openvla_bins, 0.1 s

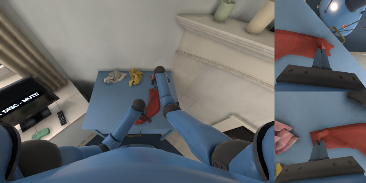R 163 -24 921, 0 56 83, 1 83 -56, 4. L 15 199 772, 2 54 84, -82 49 -29, 2. Base. Head 0 56. Camera 979, 0 -56 -83

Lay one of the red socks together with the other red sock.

127 131 134 128 128 128 14 127 131 134 127 127 129 0 128 128 128 128 128
